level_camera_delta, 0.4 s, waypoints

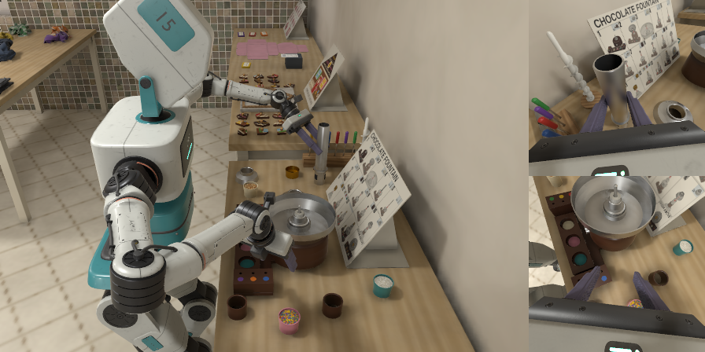R 37 779 867, 24 87 44, 87 0 -48, 78. L 222 758 1470, 65 57 -50, -61 0 -79, 43. Base. Camera 910, 0 51 86, 100 0 0

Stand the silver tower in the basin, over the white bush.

R500500500 L499481496500501500490 B500500500
